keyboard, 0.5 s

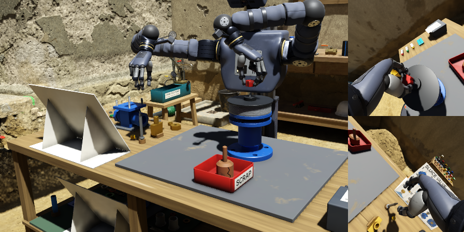R -130 287 1479, 0 100 -1, -40 -1 -92, 56, tips 15 11 124, 24 82 125, 6 83 125, -10 40 66, -21 39 60. L 255 256 1291, -1 100 0, -87 0 49, 25, tips 15 -27 124, 24 -67 126, 6 -67 125, -10 -43 56, -22 -42 51. Camera 536, -1 27 96, 100 5 0

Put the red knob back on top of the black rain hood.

R> x1 L> x15 thumb -1 0 -1
